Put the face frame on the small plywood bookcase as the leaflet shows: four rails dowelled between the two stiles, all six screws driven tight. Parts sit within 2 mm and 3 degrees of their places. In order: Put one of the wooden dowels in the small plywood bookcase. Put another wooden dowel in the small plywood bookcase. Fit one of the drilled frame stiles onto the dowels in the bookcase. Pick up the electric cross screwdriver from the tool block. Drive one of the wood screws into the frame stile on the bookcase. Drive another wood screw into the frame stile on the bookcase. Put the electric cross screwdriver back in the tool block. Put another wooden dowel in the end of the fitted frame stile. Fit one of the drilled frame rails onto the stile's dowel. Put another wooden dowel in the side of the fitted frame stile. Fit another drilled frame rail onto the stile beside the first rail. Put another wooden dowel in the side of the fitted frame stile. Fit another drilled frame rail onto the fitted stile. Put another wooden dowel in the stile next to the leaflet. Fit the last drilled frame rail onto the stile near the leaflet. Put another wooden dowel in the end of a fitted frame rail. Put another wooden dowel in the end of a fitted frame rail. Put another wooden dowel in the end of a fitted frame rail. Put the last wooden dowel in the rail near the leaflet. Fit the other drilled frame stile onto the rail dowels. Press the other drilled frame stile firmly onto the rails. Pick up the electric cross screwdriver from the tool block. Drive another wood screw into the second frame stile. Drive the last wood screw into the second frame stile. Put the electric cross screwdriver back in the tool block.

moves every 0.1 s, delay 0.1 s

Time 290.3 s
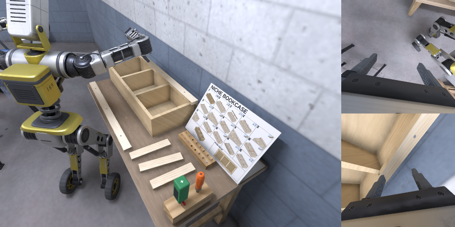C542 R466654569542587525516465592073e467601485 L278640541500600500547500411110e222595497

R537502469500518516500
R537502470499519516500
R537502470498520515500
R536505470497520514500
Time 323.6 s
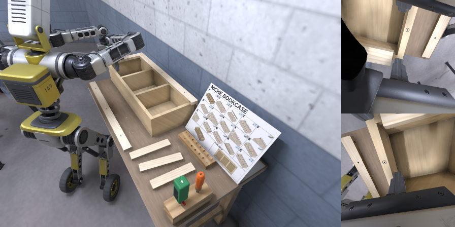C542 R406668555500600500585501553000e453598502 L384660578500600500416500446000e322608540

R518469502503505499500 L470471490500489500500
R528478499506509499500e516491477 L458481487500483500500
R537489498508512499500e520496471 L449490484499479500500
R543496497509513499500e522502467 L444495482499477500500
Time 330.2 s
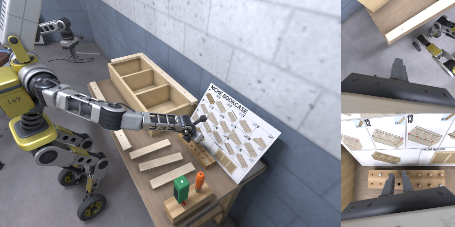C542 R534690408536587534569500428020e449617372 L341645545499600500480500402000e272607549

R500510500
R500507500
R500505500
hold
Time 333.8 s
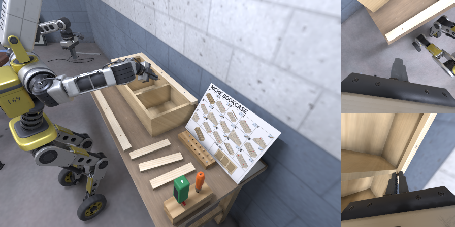C542 R476657512565562544500442582006e451596422 L341644545499600500480500402000e272607549

R470503554482482481500e475497560
R469506554482483481500
R470508552481484481500
R471510551481484482500
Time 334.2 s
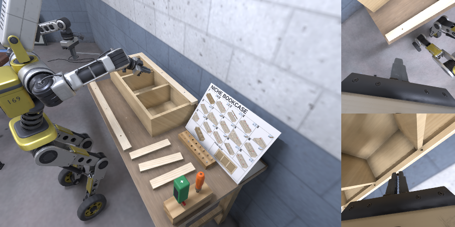C542 R464659533570556545468468589006e442596442 L341644545499600500480500402000e272607549

R475510547484486484500
R484511538488490488500e472526530
R495510526492494493500e482524517
R505508514496497497500e492519508
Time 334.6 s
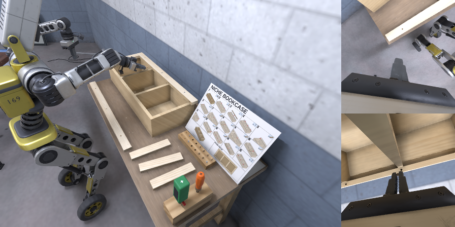C542 R455664551573550546448497586006e427604460 L341644545499600500480500402000e272607549

R509505507e498513503
R507503503e502510499
R504501501
hold
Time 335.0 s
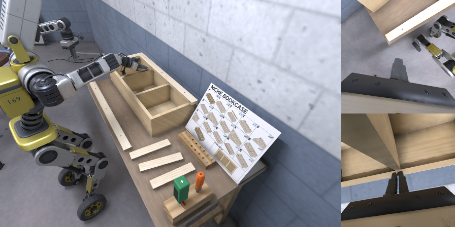C542 R457666554573550546447500585006e424611462 L341645545499600500480500402000e272607549

hold
hold
R502502501
R504504502
R505505503
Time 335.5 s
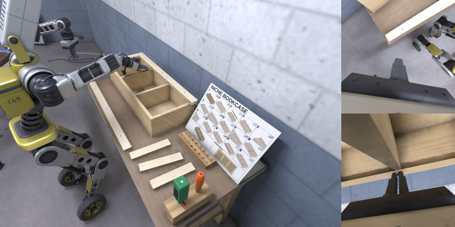C542 R459666555573550546447500585006e425612462 L341644545499600500480500402000e272607549

R506504504
R506502504
R505501503
R504500502
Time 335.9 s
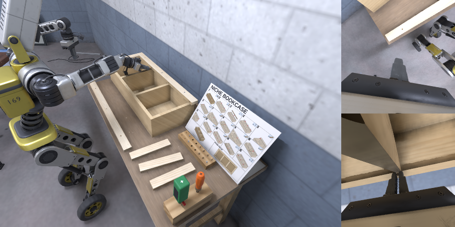C542 R461667556573550546447500585006e423614463 L341644545499600500480500402000e272607549

R503500502
hold
hold
R503500502
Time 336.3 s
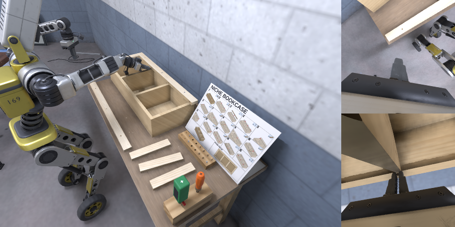C542 R462667557573550546447500585006e423615464 L341644545499600500480500402000e272607549

R504500502
R504500502
hold
R502500501
R501500500501500499500
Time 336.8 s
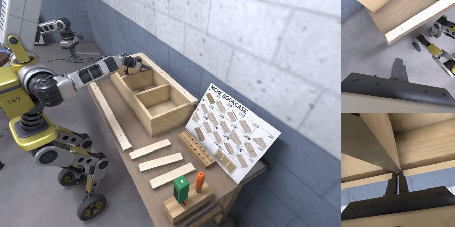C542 R462667557573551546447500585006e422615464 L341644545499600500480500402000e272607549

R499500500
R498500499
hold
hold
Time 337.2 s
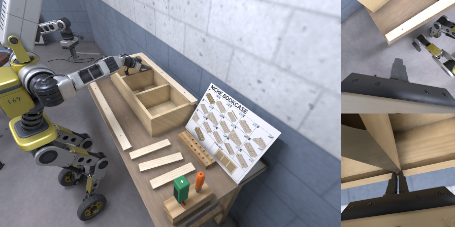C542 R462667557574549546447500585006e423615464 L341645545499600500480500402000e272607549

R500500500500500500500
hold
hold
hold
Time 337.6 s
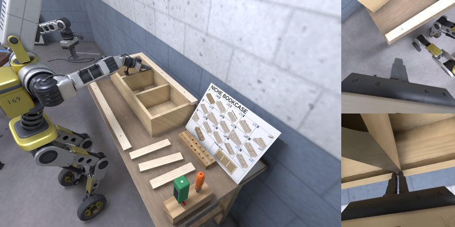C542 R462667557574549546447500585006e423615464 L341644545499600500480500402000e272607549

R500500500500500500540
R500500500500500500540
R499500500500500500536
hold
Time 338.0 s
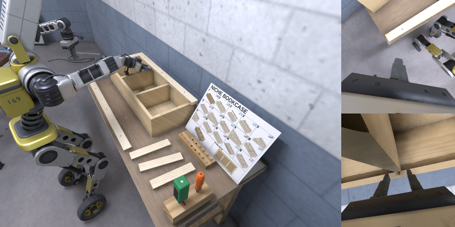C542 R462667557574549546447500585059e423615464 L341644545499600500480500402000e272607549

R500499500
R497496498
R493493495
R488485490500501501500
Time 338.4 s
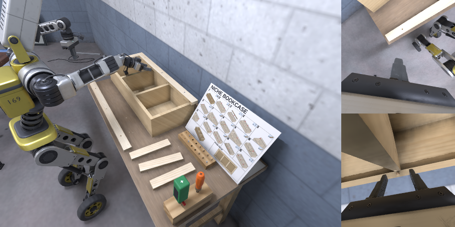C542 R461666556574549546447500585060e423614463 L341645545499600500480500402000e272607549

R487477485501502503500
R491478476505505508500
R497485466510510513500
R503494457513514517500
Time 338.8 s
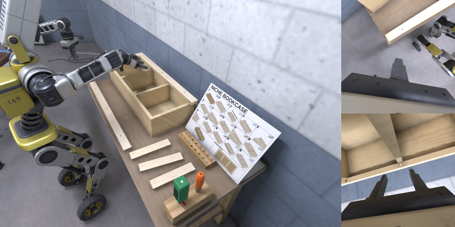C542 R456658548572553545452491587060e430606458 L341645545499600500480500402000e272607549

R506500451515516520500e532491461
R507502449515518521500
R507503449515519521500
R508503449514521521500
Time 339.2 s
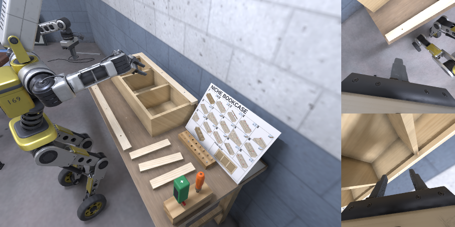C542 R459657527565563541481461590060e443601441 L341644545499600500480500402000e272608549

R507504449513522521500
R507503448512522520500
R507503448512522519500e513505450
R507503449511523519500e509504450
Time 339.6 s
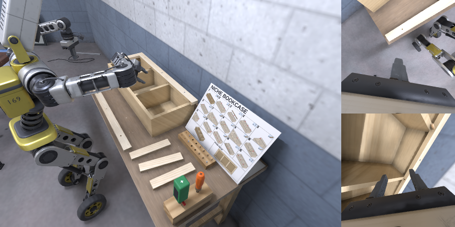C542 R462658505557574535524444580060e453604421 L341644545499600500480500402000e272608549

R507502449510524519500e505505451
R507502448509525518500e501504452
R507502448509526517500
R507502449508527517500
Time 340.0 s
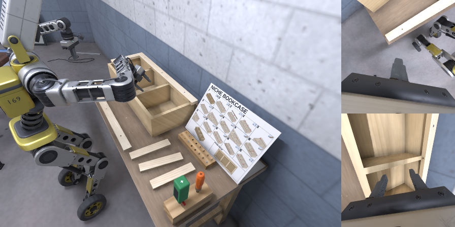C542 R465659482547584529563446555060e455605399 L341645545499600500480500402000e272607549

R506502449507527517500
R506502448507527516500
R507502448506527515500
R506502449504528514500
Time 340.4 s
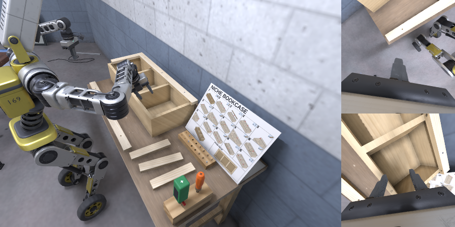C542 R467659460536591522590460517060e451608378 L341644545499600500480500402000e272608549

R506501450503528514500
R506503450503528513500
R506507451502528513500
R505514454501529512500
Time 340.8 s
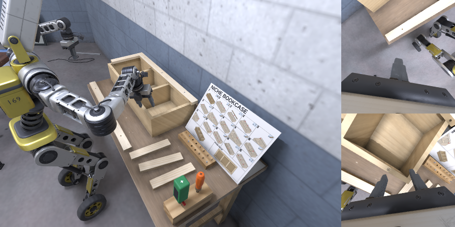C542 R470660438524596514595480475060e443610361 L341644545499600500480500402000e272608549

R505521456500529512500
R505527457499529511500
R505530459498529510500
R504530460497529509500
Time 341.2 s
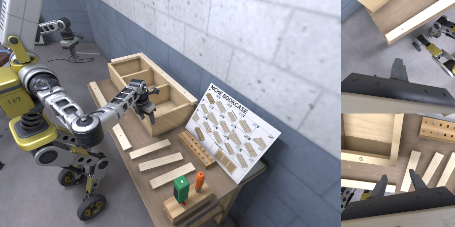C542 R472670418511599506577495436060e435612351 L341644545499600500480500402000e272608549

R504528462497528509500
R503522470497522507500
R502514480498515504500
R501507490499507502500
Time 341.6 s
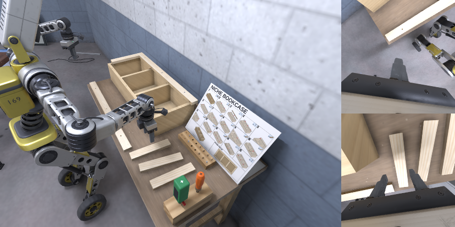C542 R474681404501600500548500412060e431613347 L341644545499600500480500402000e272608549

R500503497499502500500
hold
R500500500500500500500
hold
